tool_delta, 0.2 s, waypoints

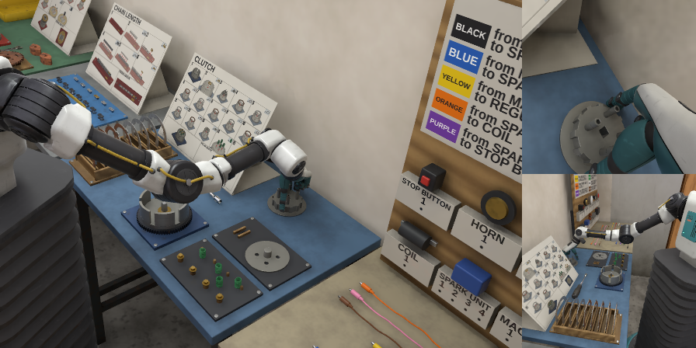R 145 959 1292, 0 100 0, 31 0 95, 96, tips 15 -10 124, 23 98 127, 6 103 125, -10 40 66, -21 39 60. Base. Camera 1852, 4 57 82, 100 -7 0

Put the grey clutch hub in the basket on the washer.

R500500507500500500494t500505501i500503499m500498500r499500499l500500500 B500500500
